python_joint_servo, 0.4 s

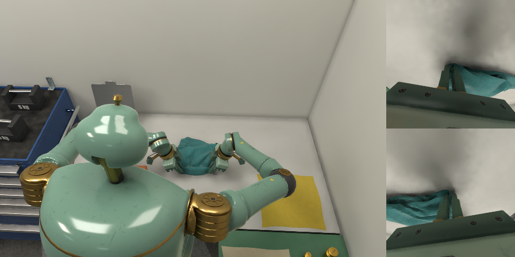R joints 70 45 -85 89 -110 76 -85, 477 -186 21, -8 37 -92, -98 -20 0, 8. L joints 77 15 -99 89 -127 62 -17, 450 -50 20, 7 -38 -92, 98 19 0, 8. Torso joints 327. Base. Camera -290 -278 1131, 66 15 -74, 21 -98 -1
right.servo_j([1.216, 0.784, -1.479, 1.546, -1.915, 1.320, -1.484])
right.gripper.move(0.008)
left.servo_j([1.337, 0.262, -1.730, 1.560, -2.218, 1.089, -0.304])
left.gripper.move(0.008)
torso.move(0.327)
base.move(0.000, 0.000, 0.000)

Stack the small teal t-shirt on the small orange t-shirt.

right.servo_j([1.277, 0.809, -1.474, 1.601, -1.919, 1.381, -1.453])
right.gripper.move(0.007)
left.servo_j([1.397, 0.273, -1.714, 1.601, -2.186, 1.146, -0.310])
left.gripper.move(0.007)
